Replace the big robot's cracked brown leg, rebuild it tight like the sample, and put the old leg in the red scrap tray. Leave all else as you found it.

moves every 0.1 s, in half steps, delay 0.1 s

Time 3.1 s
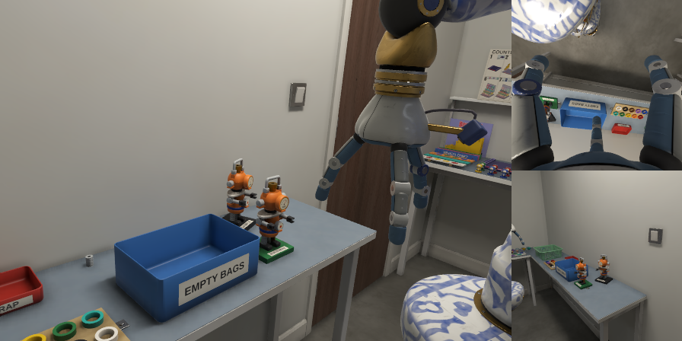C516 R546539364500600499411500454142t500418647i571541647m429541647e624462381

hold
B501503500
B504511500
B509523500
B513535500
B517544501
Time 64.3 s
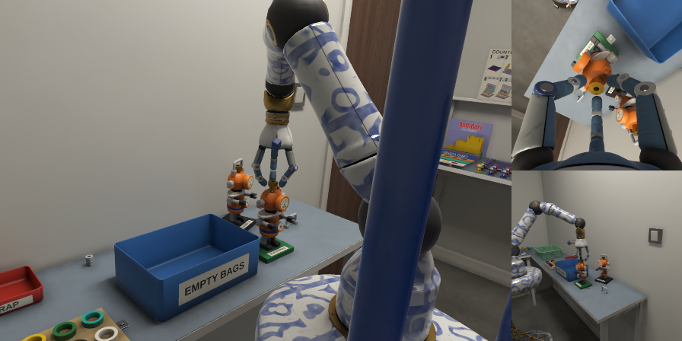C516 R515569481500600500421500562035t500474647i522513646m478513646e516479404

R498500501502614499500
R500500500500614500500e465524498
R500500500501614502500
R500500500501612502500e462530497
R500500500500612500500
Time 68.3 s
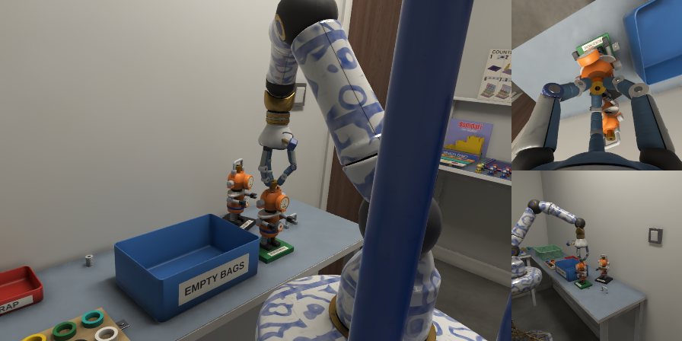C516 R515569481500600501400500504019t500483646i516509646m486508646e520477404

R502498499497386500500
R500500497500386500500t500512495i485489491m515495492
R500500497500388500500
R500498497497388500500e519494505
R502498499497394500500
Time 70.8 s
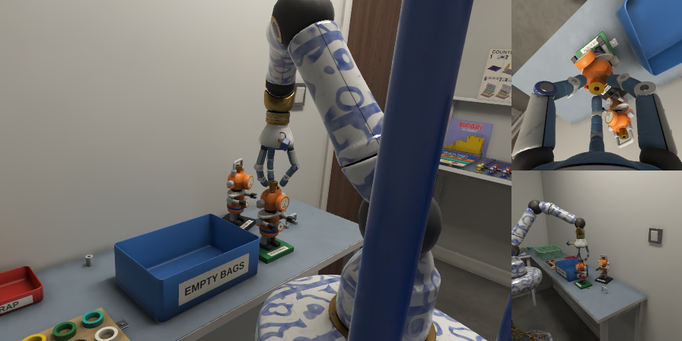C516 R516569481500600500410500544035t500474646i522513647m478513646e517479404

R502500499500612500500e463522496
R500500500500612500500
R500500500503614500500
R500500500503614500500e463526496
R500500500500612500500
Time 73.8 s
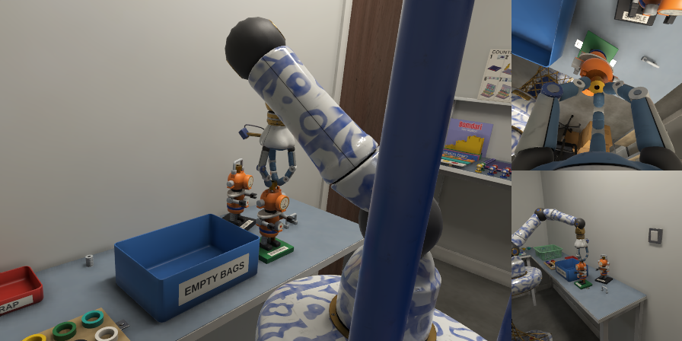C516 R516569481500600500565500576018t500481647i509514645m489510645e501490402

R496498498499384498500t499515493m505493496e534472501
R495500497499384498500
R495500497497384500500t499516493i502479496e532478502
R492500493497386500500t499516493i504480497m507497497
R492502493497386500500t499515493
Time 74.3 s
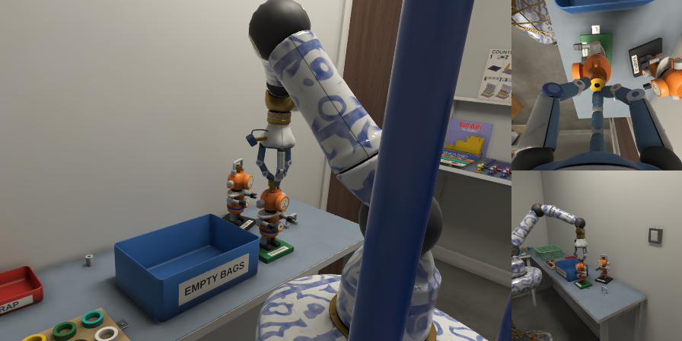C516 R517569482500600501469499595014t500482647i502514642m490507644e510483403

R494500492497384500500t499514493m509499497e534480504
R492500491496384501500t499515492e531484503
R491500489497384500500t499514492i510482500m508498496e531484503
R493500488497384500500t500509495i505487499m509497495e531484503
R493498485497384500500e530484502
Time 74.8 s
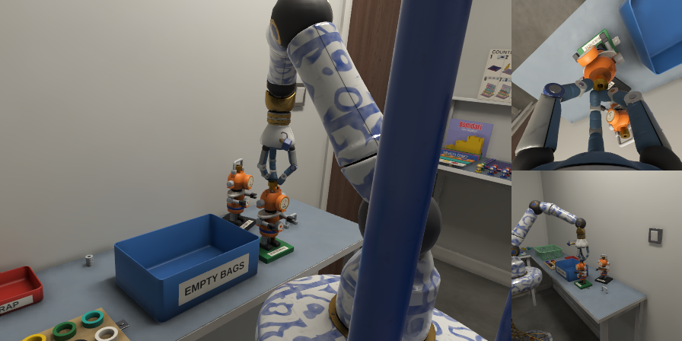C516 R516569483500600501403500523009t500486645i495513639m490502643e519479405

R496496483496384501500e530486502
R496498488497384500500t500509497i506493502m511503497e528488503
R494502492497386500500t500504499i505500503m509506499e527492504
R494502492497386500500t500500501i508503505m504509502e524492504
R492502491497386500500e522494505
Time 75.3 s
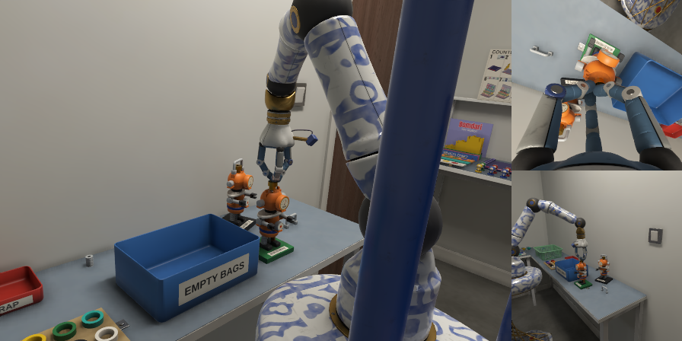C516 R516568482500600501431501428002t500489644i501502639m488494642e526475406

R492502491497392500500t500502500i506502504m505511502e521494504
R497502490497430500500
R498504491
Rt500504499i502502502
hold
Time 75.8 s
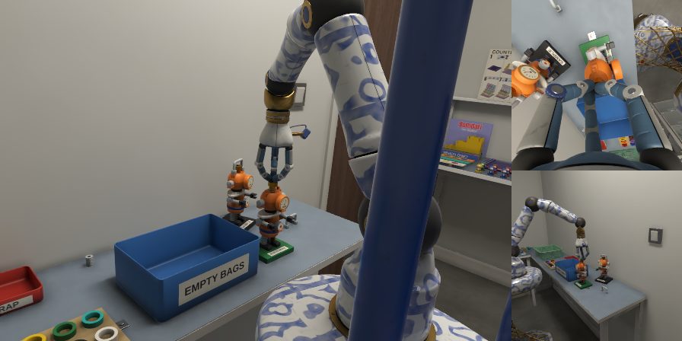C516 R516568482500600501495501400005t500488645i505502641m488493643e530474407

hold
Ri501501502m506510500
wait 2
R498504491t500502499i503502503m505511501
R498502491i504503503m504511501
R500500490t500501500m504511502
R500498490i504503503
R501496492m504511502
R501494492
R501494492
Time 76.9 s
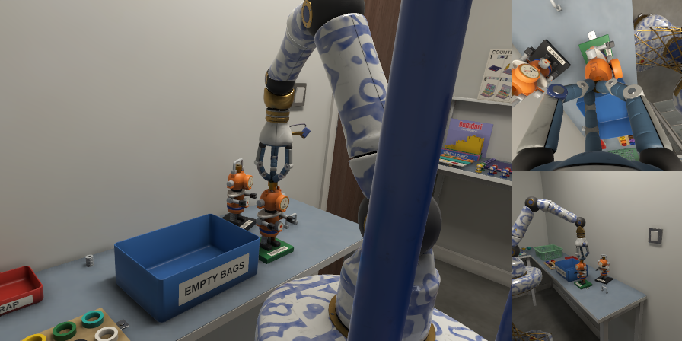C516 R515567482500600501496501400007t500488646i507504644m486496645e530474407

R502494496498500501500t500501500
hold
hold
hold
Rt500503501i499500502m502499501
hold
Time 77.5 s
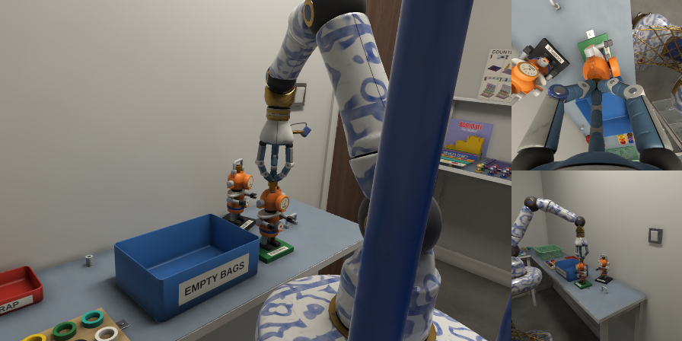C516 R516566481500600500496500400005t500489646i509505645m491505645e531474406

Rt500495500i504502501m496503501
R500498500t500488500i509505500m491506500
R500496500t500483500i514508500m486508500
R500494500t500484500i514508500m485508500
R500492500
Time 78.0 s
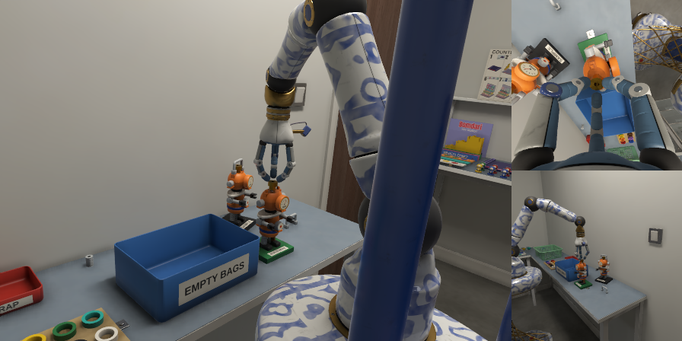C516 R516566481500600500496500400021t500480647i516509646m485509646e531474406

R502492499
R502494499
hold
hold
hold
R499506498
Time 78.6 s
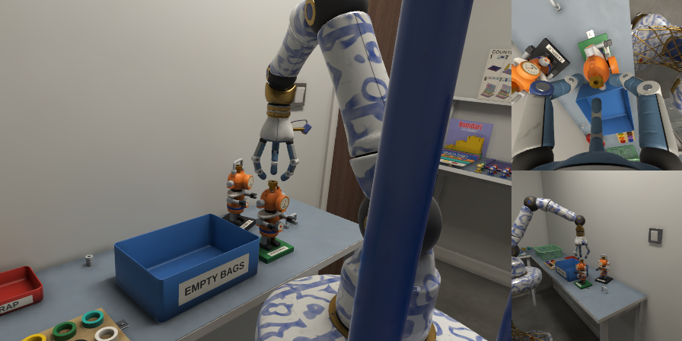C516 R516564481500600500496500400043t500470646i525514646m474515646e531473406

R499512498
R500518500
R500518500
R500518500
R500514500
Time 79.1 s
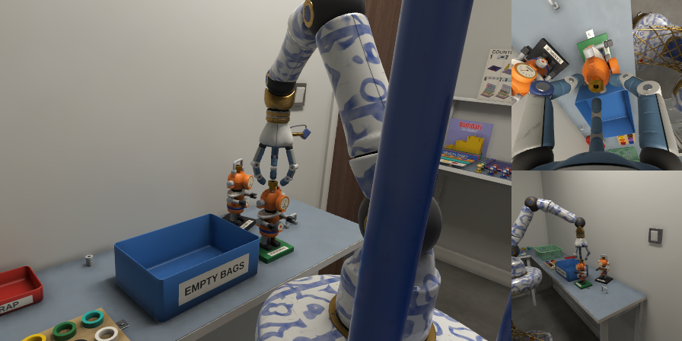C516 R515568481500600500496500400043t500470646i525515646m474515646e531474407

R500508500
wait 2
R500500500
Rt500502500i498499500m502499500
Rt500504500i496498500m504498500
R500502500t500504500
Rt500504500i496498500m504498500
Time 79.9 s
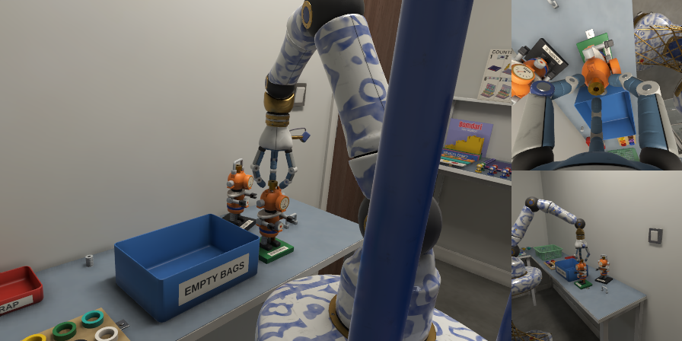C516 R515570481500600500496500400040t500472646i524514646m475514646e530474407

Rt500504500i496498500m504498500
Rt500502500i499499500m502499500
Rt500503499i496498498m504498498
Rt500501500i499499500m501499500
Rt500502499i497498499m503498499
Rt500506498i493496497m507496497
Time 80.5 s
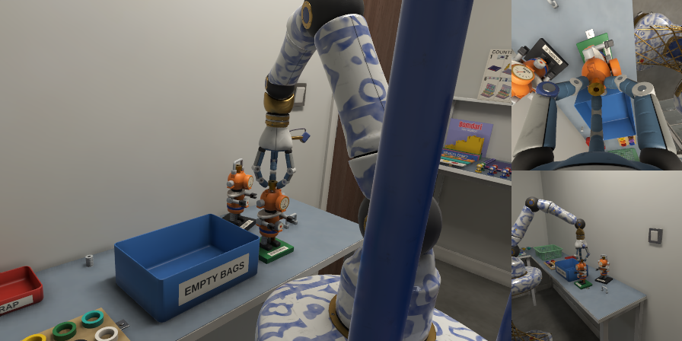C516 R515570481500600500496500400028t500478646i518511646m481511646e530475407

Rt500510496i488493494m513493494
Rt500498501i501501501m499501501
R500498500t500501500i498499500m500500501
Rt500504498i494496497m504498498
Rt500504499i495497498m504498499
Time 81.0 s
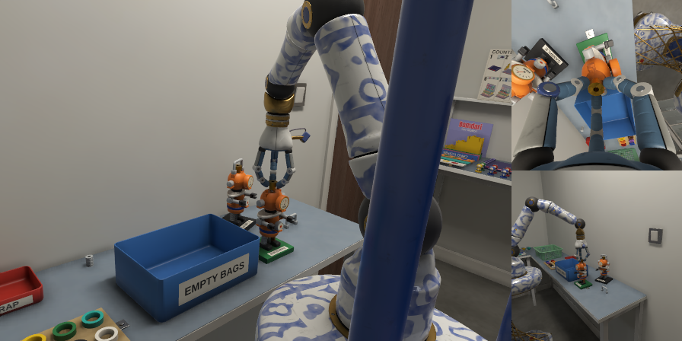C516 R515570481500600500496500400022t500480645i516509645m484509645e530474407

hold
Rt500504499i494496498m505498499
Rt500505498i493495497m506497497
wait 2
R500496500
R500494500
R500488500t500505498
R500482500t500506498i491495496m507496497
R500480500t500507497i490495495m508495496
R500484500t500506498i491496496m507496497
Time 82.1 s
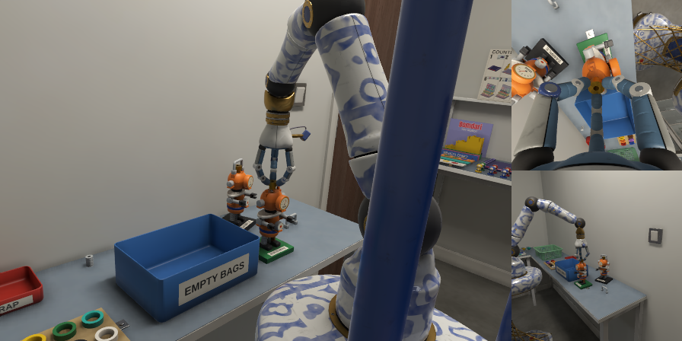C516 R515568481500600500496500400020t500481645i516508645m485509645e531474407

Rt500505498i493497497m506496497
hold
Rt500506497i491496496m508495496
Rt500508497i490495495m510494495
R500498500i489495495
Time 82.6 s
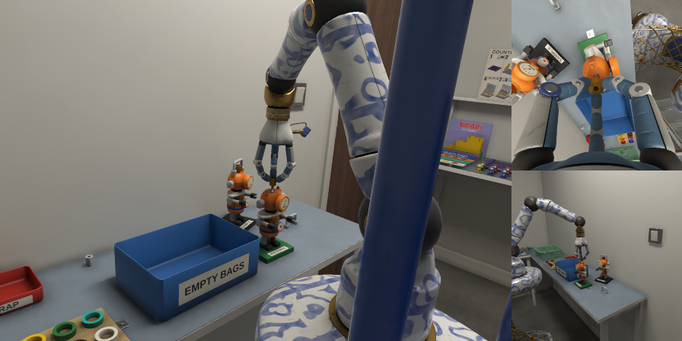C516 R515566481500600500496500400020t500481645i515508645m485508645e531474406

R502492506500504500500
R508490517500510500500
R517496537500522500500
R526508558500532500500
R532534569500540500500e479544560
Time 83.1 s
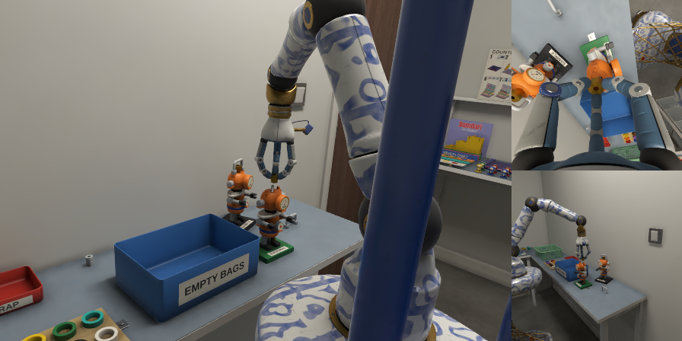C516 R517565485500600500487500401020t500481646i515508645m485508645e531475409

R535558569500544500500
R532578562502544499500
R529592551502542499500
R523600541503542500500
R519604536503544500500
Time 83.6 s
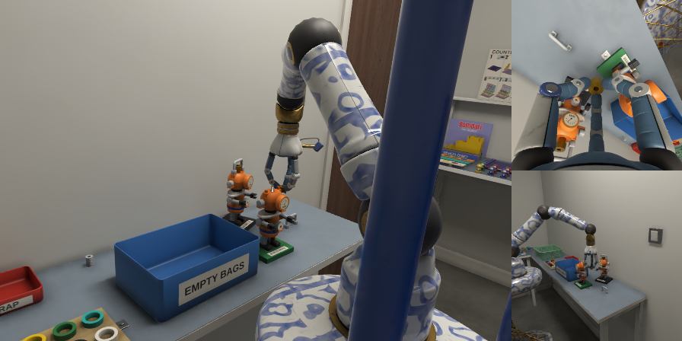C516 R525581501500600499452499412020t500481646i515508645m484508645e526489426

R515606529503544500500e484564547
R513602526503542500500e483566542
R509588518502532499500
R508570509502522499500
R503550503503512500500
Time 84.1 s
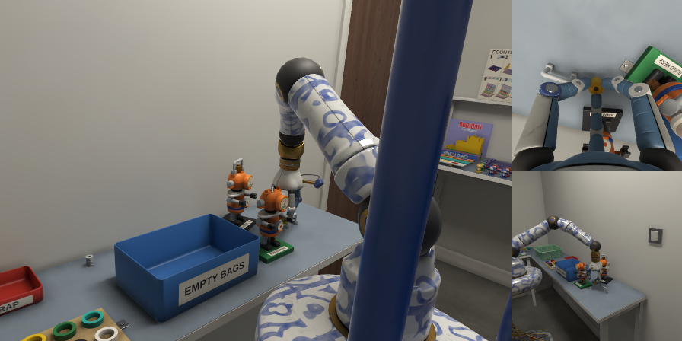C516 R529607509500600499424499435020t500481646i515509645m484508645e523505438

R500532500
R500518500
R502512499t500505498i494498497m507497497
Rt500501499i498499499m502499499
Rt500499500i501500500m499500500
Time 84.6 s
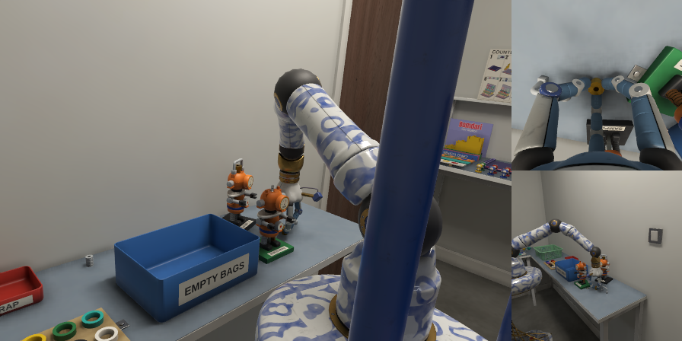C516 R529615509500600501420500439020t500481646i515509645m485508645e523509440

Rt500498500i501500500m499500500
Rt500498500i501501500m499501500
Rt500497500i502502500m498501500
Rt500497500i503502500m497502500
Ri503502500
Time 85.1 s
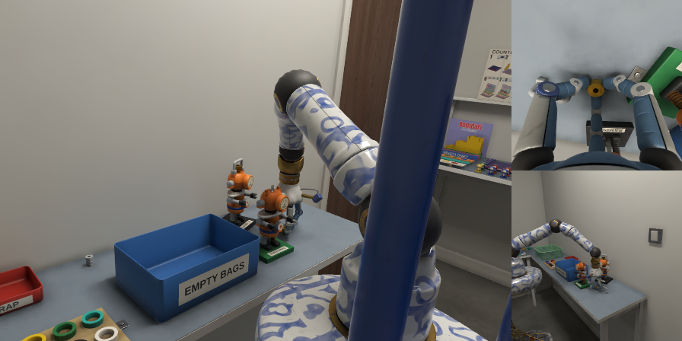C516 R529616509500600500420500439026t500478646i517510645m482510645e523510440

Rt500498501i504502501m497502501
Rt500498501i503502501
Rm498502501
hold
Rt500499500i501501500
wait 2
R500488500
R500472500
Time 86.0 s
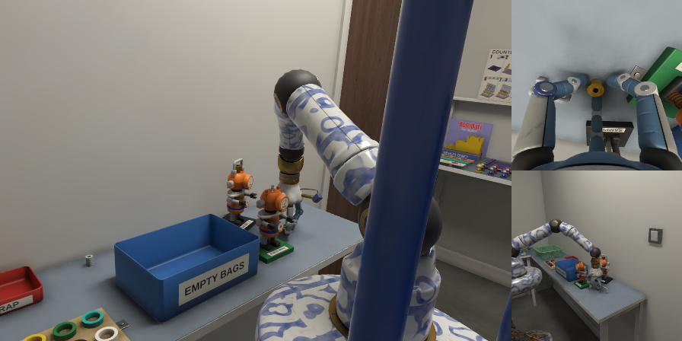C516 R529616509500600500421500439035t500474647i522513646m478513646e523510440

R506452495500504500500
R511434488500508500500t500497500i503501500m497502500
R520416477500512500500t500491500i508504500m492505500e502446465
R522406467500516500500t500486500i512507500m487507500e503438456
R516402459497518500500t500483500i515509500m485509500e504436448
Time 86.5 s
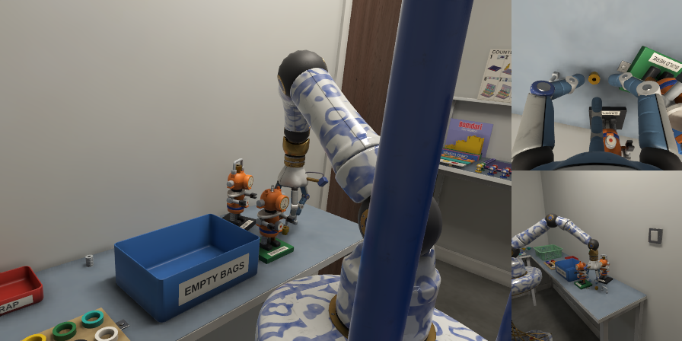C516 R532600506500600501417500445046t500468647i526515646m474515646e524501435

R508402455497518500500t500487500i512507500m488507500e503438443
R494402454497518500500e499440439
R481404451500518500500m496502500e498446437
R463416448500520500500
R448434445497522500500
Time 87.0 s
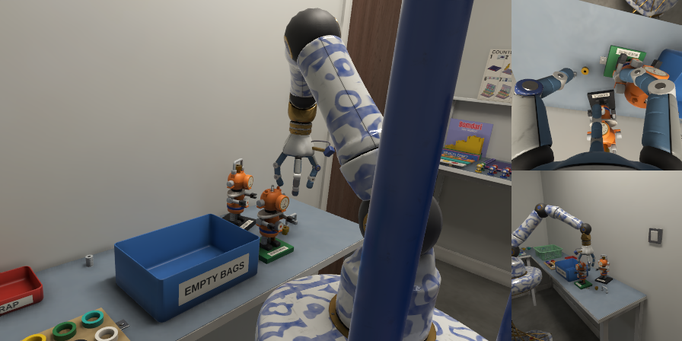C516 R531574494500600501409500459077t500453647i540523646m460523646e525484419

R435462445497520500500
R431490450499518498500
R446504464499512498500
R464506480498508501500
R484506493
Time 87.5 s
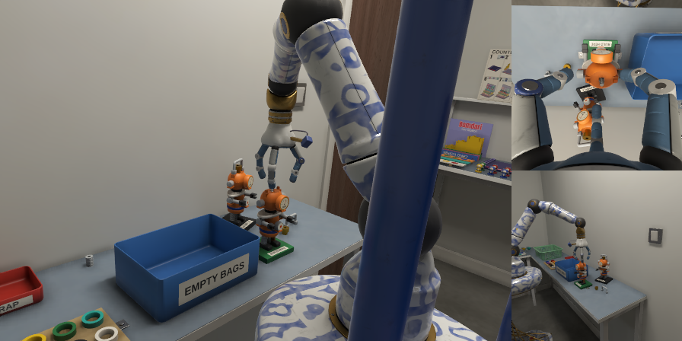C516 R516568482500600501404501473077t500453647i540523646m460523647e522477405

hold
hold
hold
R500508500
R502518499
R502530499
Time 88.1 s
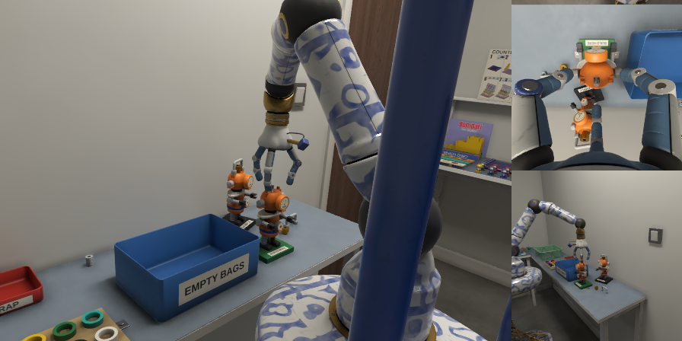C516 R515570481500600500403500474077t500453647i540523646m460523647e521477405

R502538499e485512510
R500542500
R500540500t500503500i498499500m502499500
R502530499t500505500i496497500m504498500
R500520500t500505500
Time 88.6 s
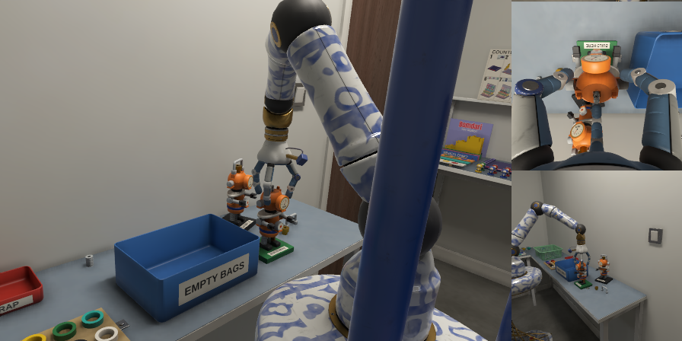C516 R515580481500600500403500474076t500454647i539523646m460523647e518480408

Rt500505500i496498500m504497500
Rt500502500i498499500m502499500
Rt500505499i493496499m507496499
Rt500504500i496498500m504498500
R500500500t500505500i496498500m504498500
